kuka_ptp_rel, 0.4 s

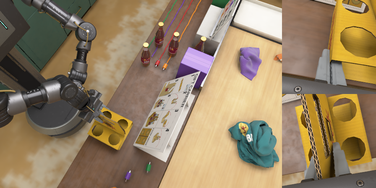R joints 98 1 -120 75 -57 -9 -14, 665 -57 147, 43 -1 -90, -1 -100 1, 15. L joints 55 10 -103 82 24 -72 -100, 631 17 34, 86 0 -50, -1 -100 0, 1. Torso joints 778. Base. Camera 966 -214 1125, -18 34 -92, 89 45 -1

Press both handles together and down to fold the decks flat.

R: PTP_REL {A1 -0.19, A2 0.01, A3 -0.14, A4 -0.17, A5 0.10, A6 -0.11, A7 -0.11}
R: GRIP(0.4)
L: GRIP(0.0)
